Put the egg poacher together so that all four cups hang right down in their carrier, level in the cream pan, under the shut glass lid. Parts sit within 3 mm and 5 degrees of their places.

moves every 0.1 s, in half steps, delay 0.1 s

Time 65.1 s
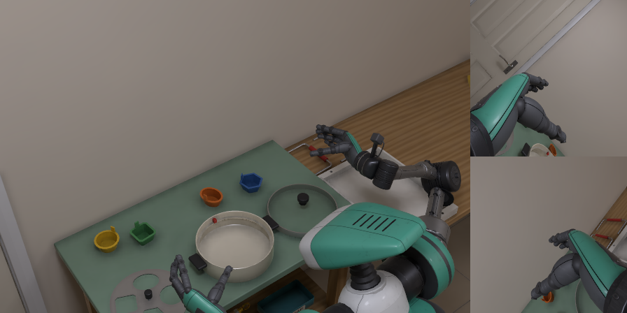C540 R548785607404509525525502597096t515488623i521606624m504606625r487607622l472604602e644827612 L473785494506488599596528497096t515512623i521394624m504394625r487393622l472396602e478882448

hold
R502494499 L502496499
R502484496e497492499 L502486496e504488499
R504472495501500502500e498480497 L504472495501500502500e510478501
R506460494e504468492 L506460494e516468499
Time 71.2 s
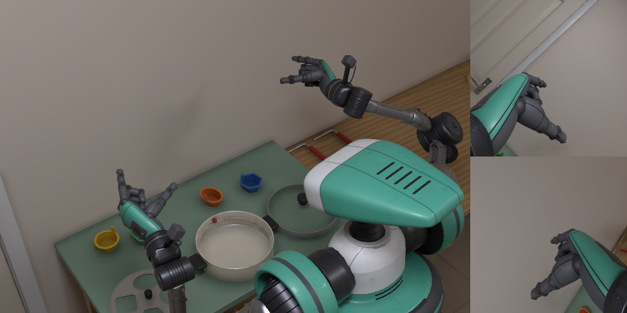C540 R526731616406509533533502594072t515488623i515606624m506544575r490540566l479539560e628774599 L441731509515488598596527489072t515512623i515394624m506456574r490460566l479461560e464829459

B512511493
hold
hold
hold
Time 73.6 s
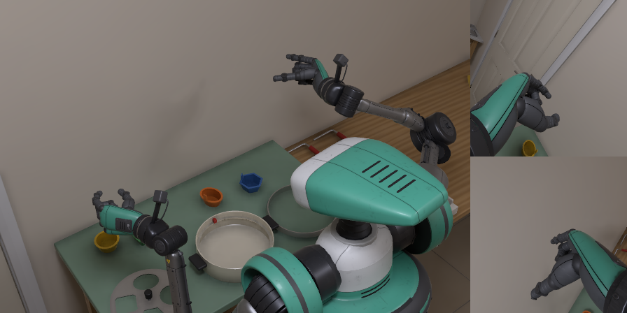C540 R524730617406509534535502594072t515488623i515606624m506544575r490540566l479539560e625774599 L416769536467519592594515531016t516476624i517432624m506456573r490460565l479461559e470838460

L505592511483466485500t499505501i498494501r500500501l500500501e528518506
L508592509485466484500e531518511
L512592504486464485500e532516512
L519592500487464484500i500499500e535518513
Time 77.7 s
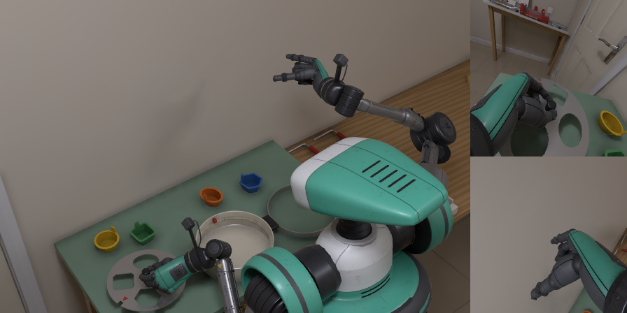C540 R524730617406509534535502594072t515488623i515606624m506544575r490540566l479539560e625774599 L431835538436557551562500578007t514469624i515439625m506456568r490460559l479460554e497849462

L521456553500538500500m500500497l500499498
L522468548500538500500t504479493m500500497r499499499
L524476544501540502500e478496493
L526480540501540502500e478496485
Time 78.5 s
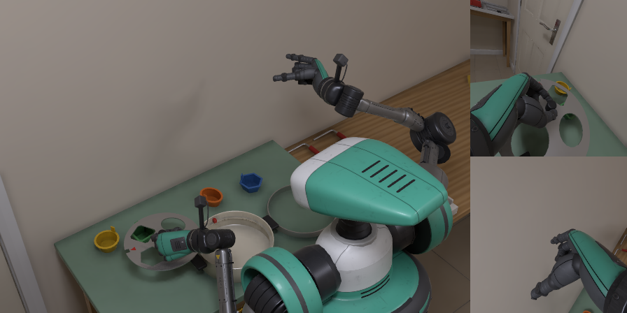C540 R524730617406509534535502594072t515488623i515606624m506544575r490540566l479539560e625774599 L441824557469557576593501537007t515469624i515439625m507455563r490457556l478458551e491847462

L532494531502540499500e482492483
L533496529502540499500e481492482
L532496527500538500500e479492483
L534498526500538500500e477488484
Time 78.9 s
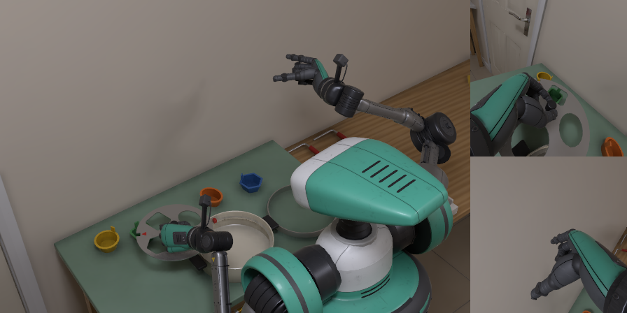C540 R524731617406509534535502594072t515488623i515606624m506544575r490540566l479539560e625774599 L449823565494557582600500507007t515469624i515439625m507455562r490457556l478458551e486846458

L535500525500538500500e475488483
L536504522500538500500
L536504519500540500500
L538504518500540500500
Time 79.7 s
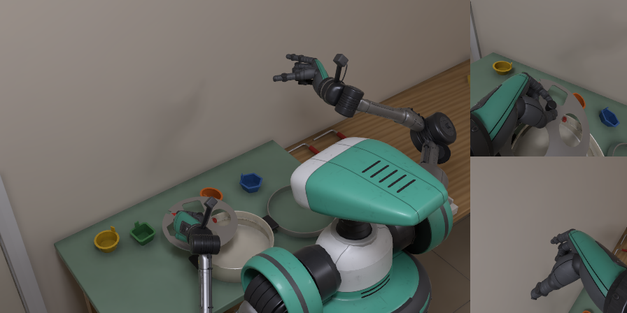C540 R524730617406509534535502594072t515488623i515606624m506544575r490540566l479539560e625774599 L467825574537558573588501453007t515469624i515439625m507455562r490457556l478458551e475840452

L547510505499538498500
L550510500502538499500
L552514495502538499500
L553516487500534500500
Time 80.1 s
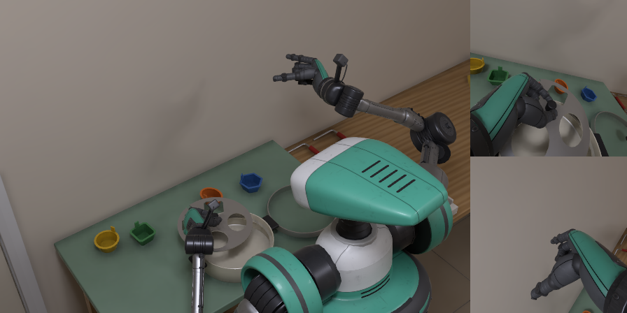C540 R524730617406509534535502594072t515488623i515606624m506544575r490540566l479539560e625774599 L477827574556557559572501431007t515469624i515439625m507455562r490457556l478458551e470836450

L551516479500528500500
L542514473500518500500
L527510472500510500500e495488470
L514504481
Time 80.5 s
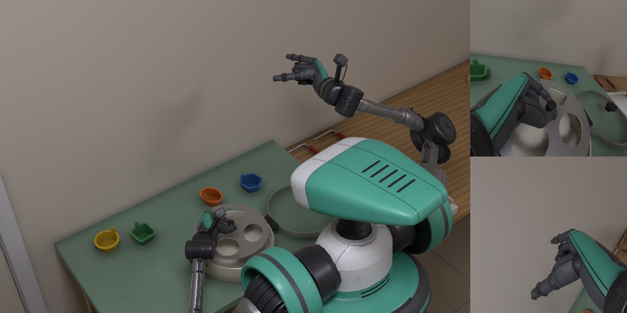C540 R524730617406509534535502594072t515488623i515606624m506544575r490540566l479539560e625774599 L487831570565558549559501420007t515469624i515439625m507455562r490457556l478458551e468834445

hold
hold
hold
L499500498506502501500
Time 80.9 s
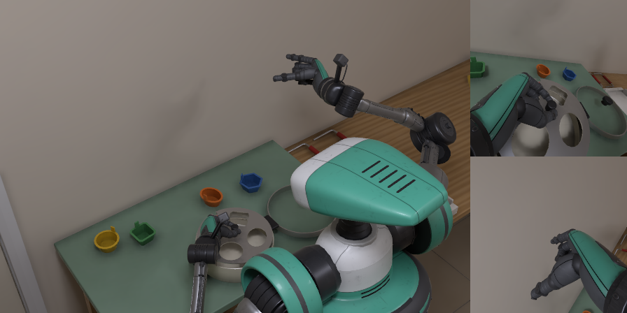C540 R524730617406509534535502594072t515488623i515606624m506544575r490540566l479539560e625774599 L488831568566558548559501419007t515469624i515439625m507455562r490457556l478458551e468833444

L498500497509500503500
L498502497509500503500
L499504498508500504500
L500508500505500504500
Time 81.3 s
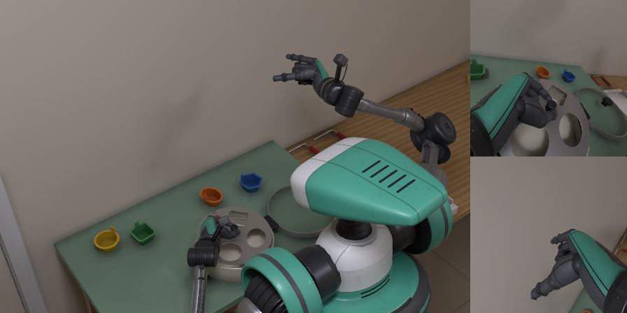C540 R524730617406509534535502594072t515488623i515606624m506544575r490540566l479539560e625774599 L488831568565556551558507419007t515469624i515439625m507455562r490457556l478458551e469833442

L502510499
L504508495499500498500
L506506491
L504506495495500496500
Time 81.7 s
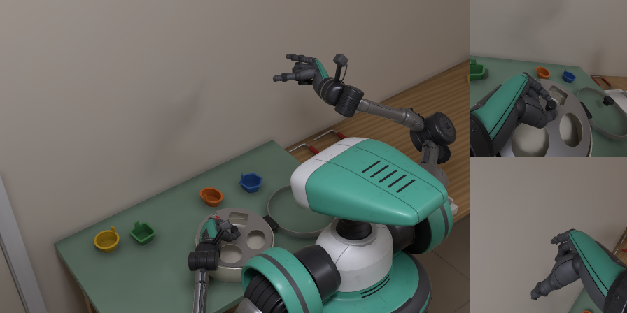C540 R524730617406509534535502594072t515488623i515606624m506544575r490540566l479539560e625774599 L488834567564556552558508419007t515469624i515439625m507455562r490457556l478458551e470833440

L502508499494500494500
L498508504492500496500
L498506504492500496500
L497502502
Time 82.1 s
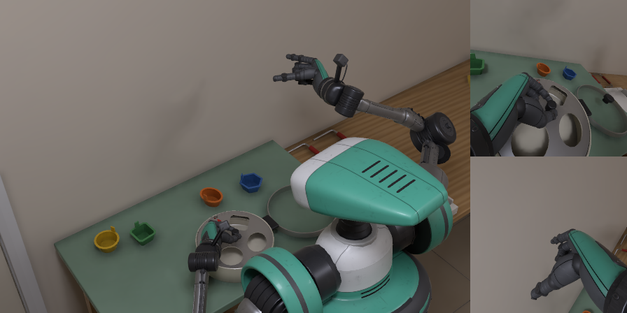C540 R524730617406509534535502594072t515488623i515606624m506544575r490540566l479539560e625774599 L489835567566556550558503419007t515469624i515439625m507455562r490457556l478458551e470833441

hold
hold
L500498500
hold
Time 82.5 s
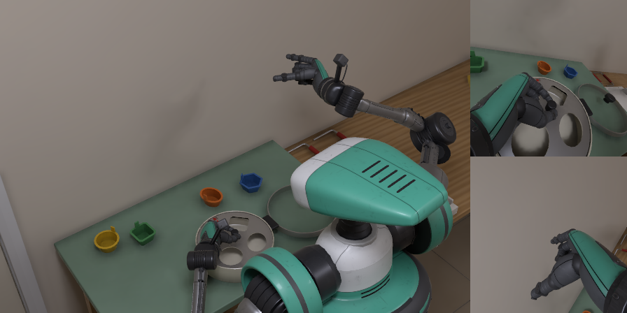C540 R524730617406509534535502594072t515488623i515606624m506544575r490540566l479539560e625774599 L488836567567556549558501419007t515469624i515439625m507455562r490457556l478458551e469833442

L500502500
L499508498
L499512498
L500514500
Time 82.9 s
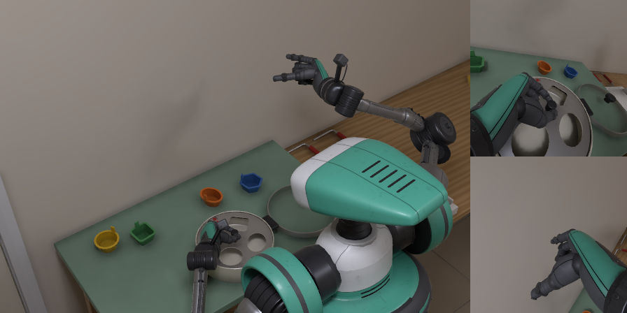C540 R524730617406509534535502594072t515488623i515606624m506544575r490540566l479539560e625774599 L488837567567557549558501419007t515469624i515439625m507455562r490457556l478458551e470833442

L500512500
L502510499t502484495i502515495
Lt501495499i501505499
Lt500501500i500499500
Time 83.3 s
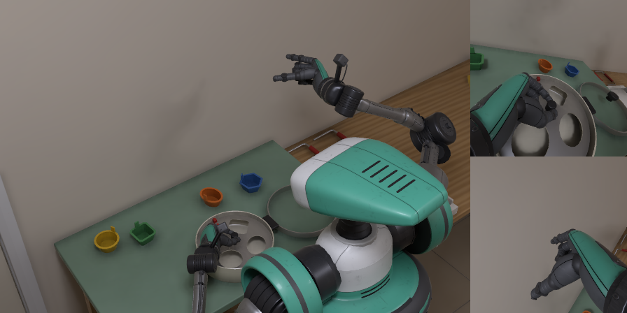C540 R524730617406509534535502594072t515488623i515606624m506544575r490540566l479539560e625774599 L488839568567556549558501419007t515469624i515439625m507455562r490457556l478458551e470834441

Lt500501500i500499500
Lt500502500i500499500
Lt500502500i500498500
Lt500505500i500494500m500500502r500501501l500501501
Lt500505500i500494500r500500503
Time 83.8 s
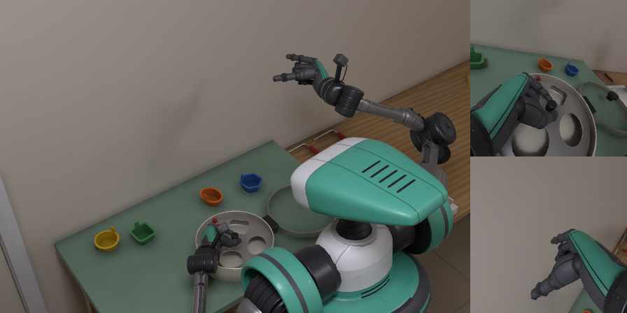C540 R524730617406509534535502594072t515488623i515606624m506544575r490540566l479539560e625774599 L488839567567556549558501419011t515472624i515436626m507455562r490457556l478458551e470834441

Lm500502507r500501504l501502505
Lm500502508r500503504l501501504
Lm500501507r500502505l501501506
Lm500500505r500500504
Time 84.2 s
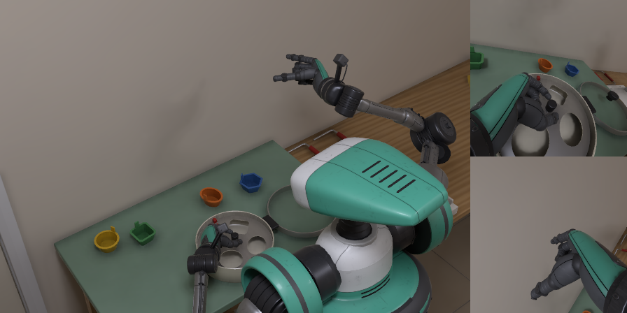C540 R524730617406509534535502594072t515488623i515606624m506544575r490540566l479539560e625774599 L488839567567556549558501419018t515476624i515430626m507457569r490459560l478460555e470834441

Lm500500502r500500504l501501503
Lm500499501l500500502
Ll500500501
Lr500500501
hold
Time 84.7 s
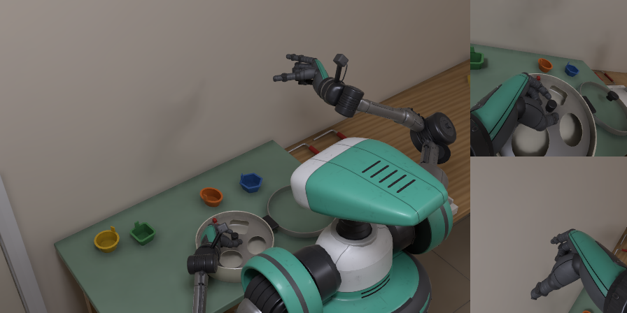C540 R524730617406509534535502594072t515488623i515606624m506544575r490540566l479539560e625774599 L488839567567556549558501419019t515477624i515430626m507456574r490460566l479461560e470834441

L497498499500498500500
L485486495500494500500
L470472491500488500500
L455466489501478502500
L444472491498470501500t500497500i500504500
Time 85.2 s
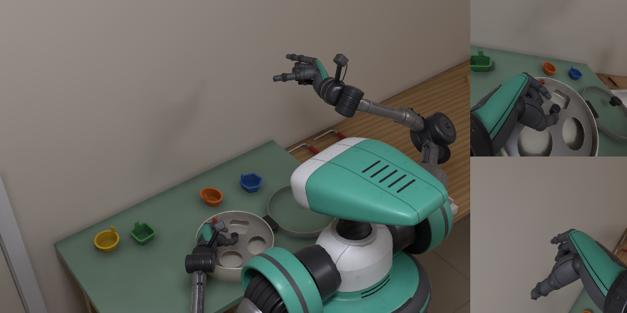C540 R524730617406509534535502594072t515488623i515606624m506544575r490540566l479539560e625774599 L484836566563556553563501423019t515477624i515430626m507456574r490460566l479461560e470833440

L442478495498464501500i500504499
L443484501498462501500t501490498i501510497m500500499r500500498l500500499
L447488503498460501500t500499500i500501500m500500501r499500500l501500500
L448492505498460501500t500494499i500506499m499500500r500500499l500500499
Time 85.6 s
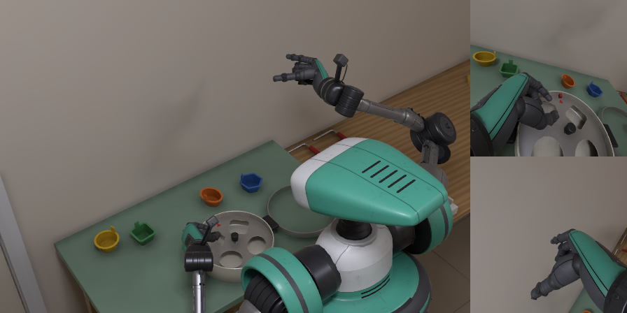C540 R524730617406509534535502594072t515488623i515606624m506544575r490540566l479539560e625774599 L471832566548558566581501441009t516470624i516437624m507456573r490460565l479461559e475836440

L450494504498460501500t499502501i499497501m499500501r500500501l500500501
L451494506498462501500t500496499i500503499l500501500
L452496507498462501500t500503501i500497501l500500501
L453498509498460501500
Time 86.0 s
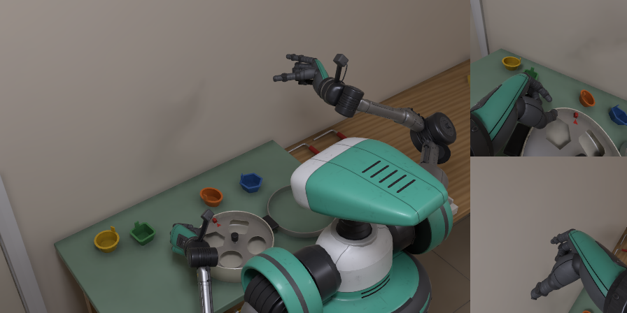C540 R524730617406509534535502594072t515488623i515606624m506544575r490540566l479539560e625774599 L460830567528558576594500465007t515469624i516438624m506456574r490460566l478461559e482842445

L453498509498460501500i499497501
L453500509498460501500t500501500
L453500509498462501500
L453500509497462499500
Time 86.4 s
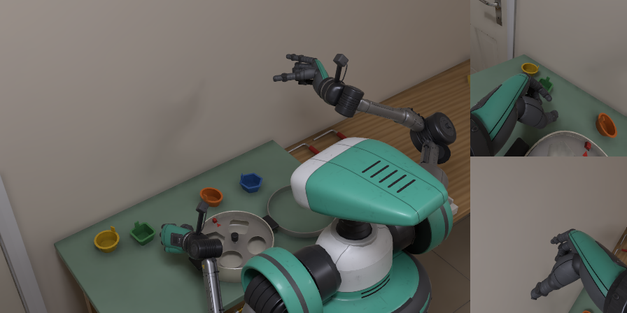C540 R524730617406509534535502594072t515488623i515606624m506544575r490540566l479539560e625774599 L449831569505559580600500493011t515472625i515435626m506456574r490460566l478461560e487846455

L454500511497460499500e513506556
L456502512498460501500e506502556
L456502512498460501500e491496552
L454504511499462498500e480490549
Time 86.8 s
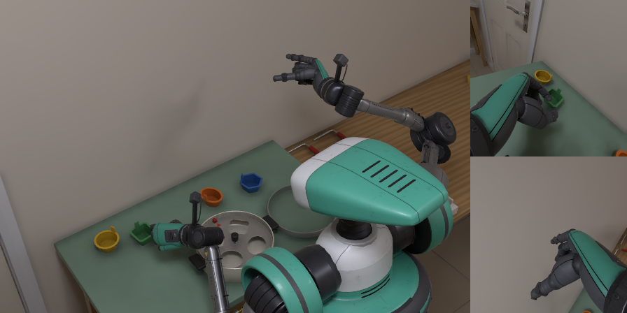C540 R524731617406509534535502594072t515488623i515606624m506544575r490540566l479539560e625774599 L437831571481561577597500524011t515472624i515435626m506456574r490460566l478461560e489847469

L453502512499462498500e482488553
L453504512497460499500e479484555
L454506514497460499500e471478555
L454504514497462499500e465474552
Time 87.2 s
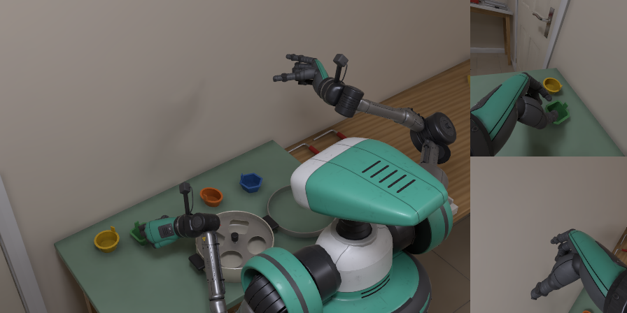C540 R524730617406509534535502594072t515488623i515606624m506544575r490540566l479539560e625774599 L428832573463562570588499547011t515472624i515435626m506456574r490460566l478461560e486845477

L454506514499462498500e466470554
L452506515499460498500e467466555
L452506515499460498500e471460557
L452508515497462499500e481460563
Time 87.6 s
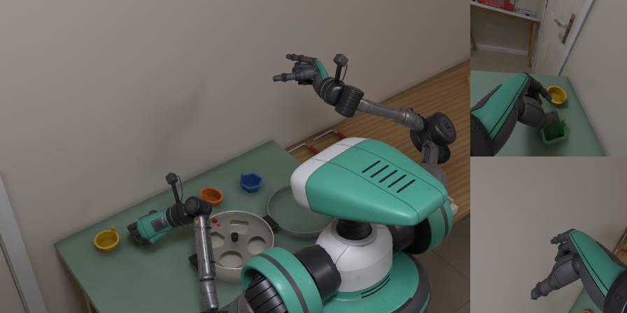C540 R524730617406509534535502594072t515488623i515606624m506544575r490540566l479539560e625774599 L416834576444563554569499572011t515472624i515435626m506456574r490460566l478461560e477837492

L452510515499464498500
L455510515499466498500
L463510512500472500500
L475510509500480500500
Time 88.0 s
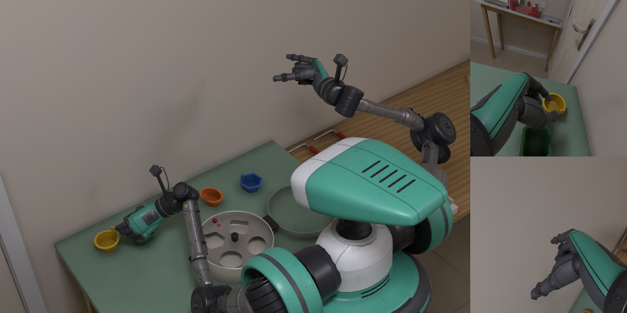C540 R524730617406509534535502594072t515488623i515606624m506544575r490540566l479539560e625774599 L408836578434564540552499586011t515472624i515435626m506456574r490460566l478461560e476831501

L486508504500490500500
hold
hold
hold
L496514505
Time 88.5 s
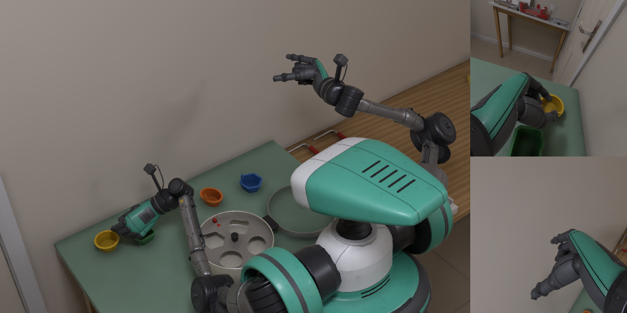C540 R524730617406509534535502594072t515488623i515606624m506544575r490540566l479539560e625774599 L405837579432564536546499589011t515472624i515435626m506456574r490460566l478461560e476827507

L492526513
L487534516499500498500
L484534515t500497500i500503500
L484528513t500495500i501505500
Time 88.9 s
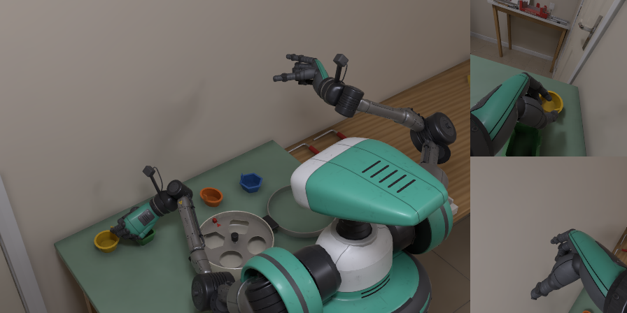C540 R524730617406509534535502594072t515488623i515606624m506544575r490540566l479539560e625774599 L403842581432564536546499589011t515472624i515435626m506456574r490460566l478461560e477825508

L488520508t500495500i501506500
L492510503t500495500i501506500
Lt500496500i500505500
Lt500496500i500506500
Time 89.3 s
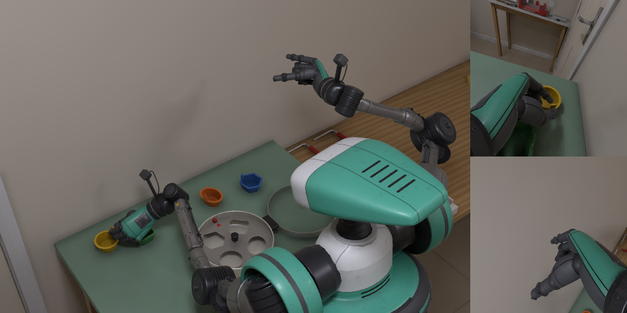C540 R524730617406509534535502594072t515488623i515606624m506544575r490540566l479539560e625774599 L401847583432564536546499589003t515466624i516441626m506456574r490460566l478461560e477823511

Lt499495500i500506500
Lt500495500i501505500
Lt500499499
Lt500495498i501507498m500500499r500500499l501500499
